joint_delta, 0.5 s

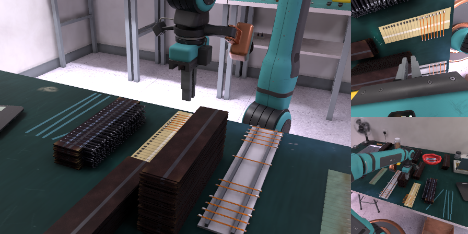R joints 18 -14 120 0 74 -105, 478 -141 147, -1 0 -100, -100 6 0, 10. Camera 1165 100 470, -82 -33 -47, -37 93 1

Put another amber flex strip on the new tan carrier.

R362562440503498636500
